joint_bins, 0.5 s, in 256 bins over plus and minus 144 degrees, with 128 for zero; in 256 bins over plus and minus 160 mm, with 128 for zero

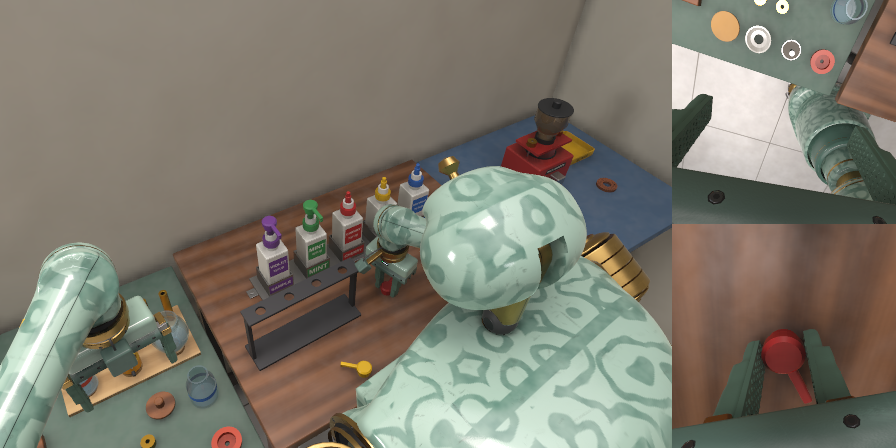R joints 35 32 -37 100 86 -126 -21, 457 -234 17, 0 0 -100, 98 21 0, 32. L joints 116 73 -88 120 152 -130 96, 388 339 328, 0 0 -100, -1 -100 0, 110. Torso joints 306. Base. Camera -65 345 993, 55 -44 -71, -61 -79 2

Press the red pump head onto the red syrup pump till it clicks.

129 129 128 129 131 126 132 51 128 128 128 128 128 128 128 255 128 128 128 128
